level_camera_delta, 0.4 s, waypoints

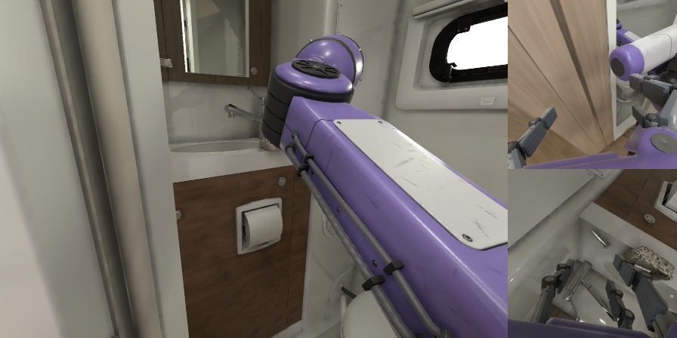R 158 36 754, -22 60 77, -80 34 -49, 69. L -260 -3 -90, 34 45 82, 92 0 -38, 128. Camera 129, 0 26 96, 100 0 0

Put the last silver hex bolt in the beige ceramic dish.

R514526516479549557500 L500500500
